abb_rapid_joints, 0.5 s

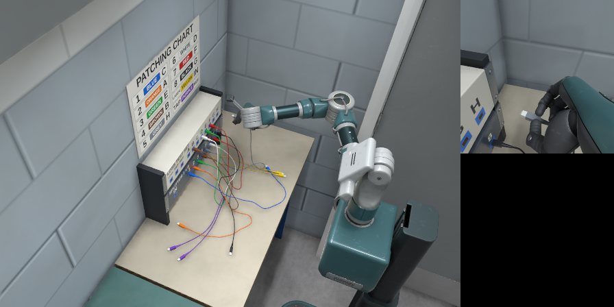R joints 108 67 -108 103 -134 96 -39, 580 -435 211, 52 -13 -85, -13 -99 7, 0, tips 18 36 106, 18 56 108, 7 45 62, -10 43 55, -22 42 51. Torso joints 634. Base. Camera 146 774 1345, 25 -65 -72, -92 -39 4
MoveAbsJ [107.8,66.8,-107.5,103.4,-133.9,95.9,-39.1], vmax, fine, tool0;
g_MoveTo 0.2;
Set_thumb [18.5,35.5,106.3];
Set_index [18.5,56.4,108.0];
Set_middle [6.6,45.1,62.1];
Set_ring [-9.8,43.2,55.5];
Set_little [-21.9,41.7,51.1];
Set_torso [634.1];
Set_base [0.0,0.0,0.0];

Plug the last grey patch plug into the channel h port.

MoveAbsJ [106.3,63.4,-106.9,98.6,-135.0,88.9,-43.7], vmax, fine, tool0;
g_MoveTo 0.0;
Set_thumb [19.2,42.5,102.3];
Set_index [19.5,49.4,103.8];
Set_middle [6.6,45.1,62.0];
Set_ring [-9.9,43.4,55.1];
Set_little [-21.5,41.5,51.4];
